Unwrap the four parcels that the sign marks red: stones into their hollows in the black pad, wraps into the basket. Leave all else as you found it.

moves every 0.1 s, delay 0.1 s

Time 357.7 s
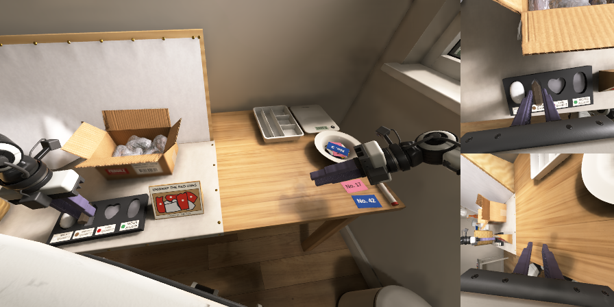C548 R563614324424564509564576492026e624550246 L392625300500600500598500517024e362534236 E515548

L500506500
L500505500
L500503500
hold
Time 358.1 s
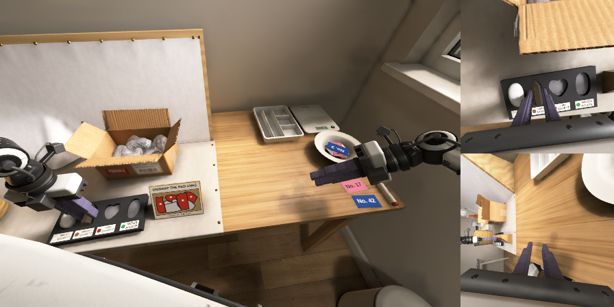C548 R563614324424564509564576492026e624550246 L392628300500600500598500517024e362534237 E515548

hold
L500500500500500500510
L500500500500500500508
hold
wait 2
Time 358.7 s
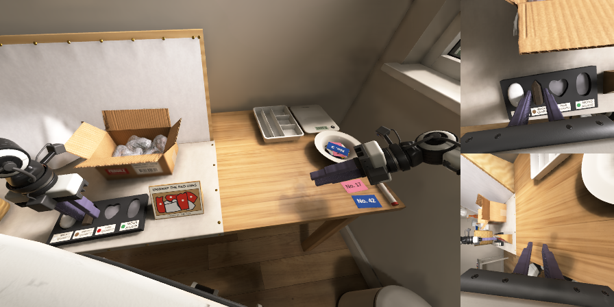C548 R563614324424564509564576492026e624550246 L392629300500600500598500517034e362534237 E515548

hold
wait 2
L500499500
L500491500
L501480500500499500526e500503491
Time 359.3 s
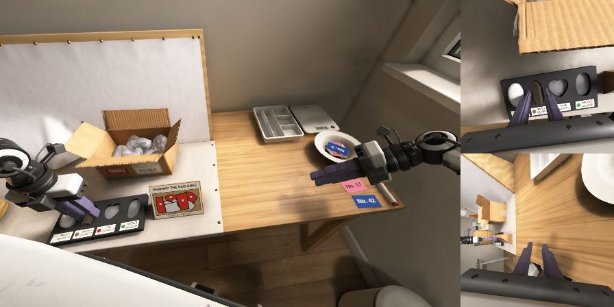C548 R563614324424564509564576492026e624550246 L392628300500600500598500517032e362534237 E515548

L507468502500494499500
L514457505501488497500
L519451506502483496500
L521449507502481496500
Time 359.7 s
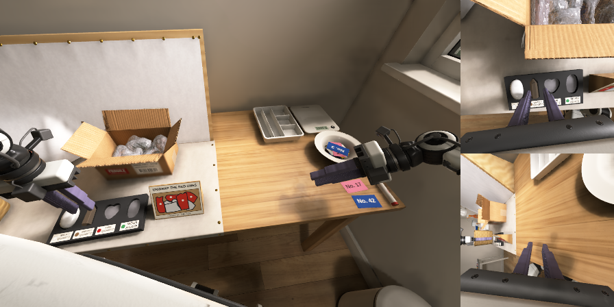C548 R563614324424564509564576492026e624550246 L396615302502600502596498526032e362535234 E515548

L523451512502480496500e499506514
L525456519503479496500e500507525
L526470532502481496500
L527485544502485496500
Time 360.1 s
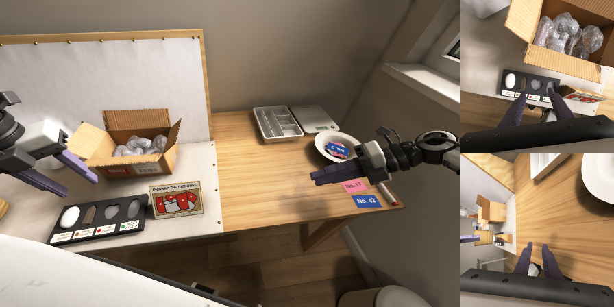C548 R563614324424564509564576492026e624550246 L405594307506599508584490554058e362537239 E515548

L527497550502487497500
L525503551502488497500
L524506552502488497500
L524507553502488498500
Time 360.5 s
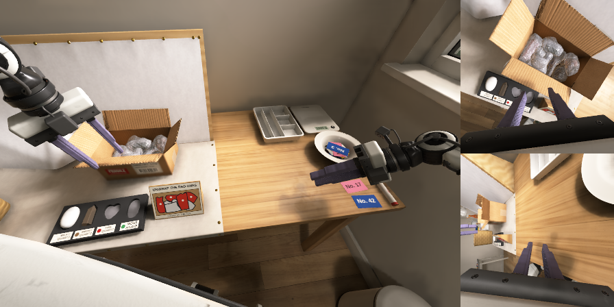C548 R563614324424565509564576492026e624550246 L416590328509599511570485570058e365536261 E515548

L525506553502488498500
L524506552503489498500
L521506546503490498500
L516505537502492498500e518499526
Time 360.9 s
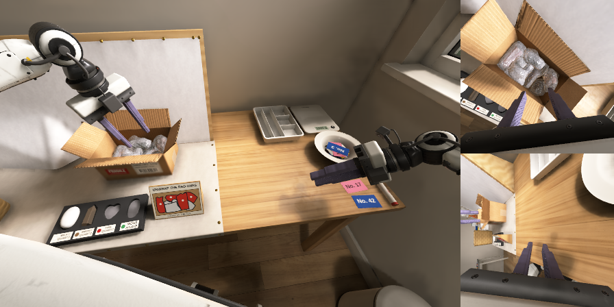C548 R563614324424565509564576492026e624550246 L427593351510598515556482581058e374538282 E515548

L509502521502495499500
L502500507
hold
hold
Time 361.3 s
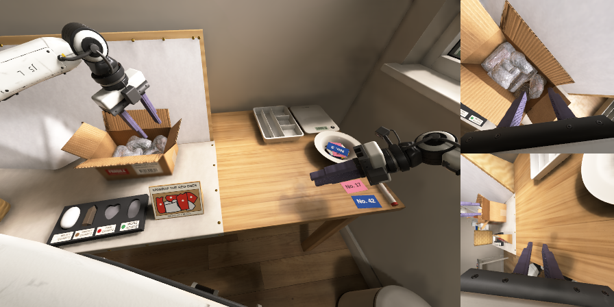C548 R563615324424564509564576492026e624551246 L432594361511598517549480585058e379538290 E515548

L502509501
L503518502
L504524502
L505526502
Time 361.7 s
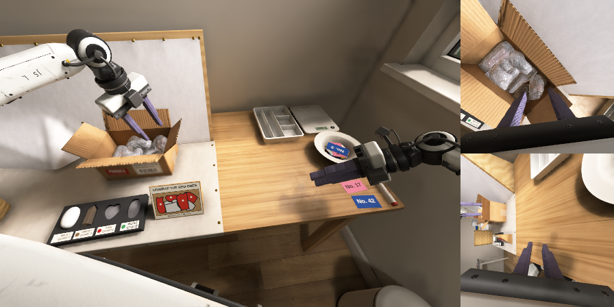C548 R563615324424564509564576492026e624551246 L432598361510598518549479585058e380539290 E515548

L504527502
L503525502
L503520502
L502515502
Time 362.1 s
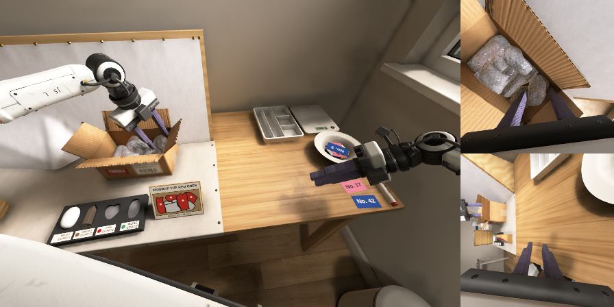C548 R563615324424565509564576492026e624551246 L434610362511598518549479585058e381542291 E515548

L502512502
L502511501
L502508501
hold
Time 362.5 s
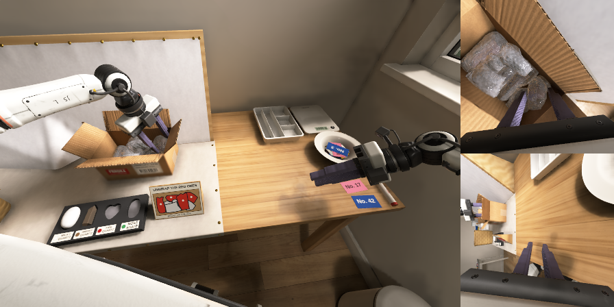C548 R563615324424564509564576492026e624551246 L434615363510598518549479585057e382544292 E515548

hold
hold
L501502500500500500496
hold
